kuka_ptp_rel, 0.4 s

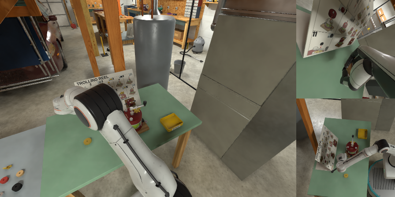R joints -18 37 87 -70 94 69, 624 31 53, -31 -18 -93, 38 -92 5, 2, tips 25 49 155, 26 81 157, 9 64 89, -15 61 79, -31 60 72. Torso joints 444. Base. Camera 13 109 722, 64 -43 -63, -56 -83 0

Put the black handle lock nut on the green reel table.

PTP_REL {A1 -3.82, A2 18.94, A3 -24.07, A4 -19.22, A5 24.57, A6 -37.88}
GRIP(0.0)
